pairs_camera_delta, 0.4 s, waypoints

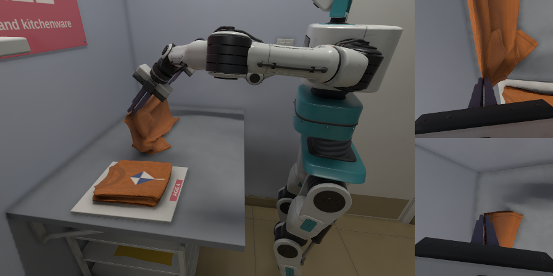R -211 -289 1127, -68 58 45, 72 66 23, 4. L -276 -103 791, -66 60 45, 73 64 22, 5. Base. Camera 503, 1 -87 -49

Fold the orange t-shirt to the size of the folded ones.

R: position x=-19 y=+20 z=+15 rotation rx=+0.1 ry=+0.0 rz=+0.1 grip=+2 | L: position x=-19 y=+20 z=+14 rotation rx=+0.1 ry=-0.1 rz=+0.2 grip=+2 | base forward=+0 left=+0 turn_left=+0.0
